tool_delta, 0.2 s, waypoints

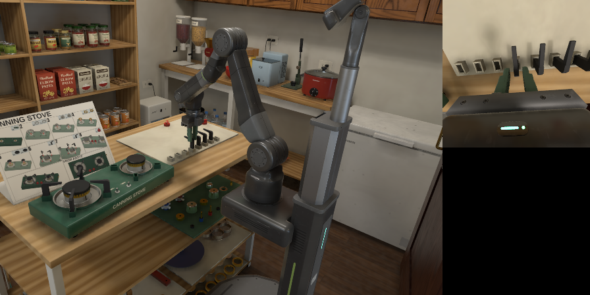R -97 654 1509, 0 100 0, 61 0 79, 24. Base. Camera 732, 3 42 91, 100 -7 0

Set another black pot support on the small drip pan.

R499499516500500500500 B500500500
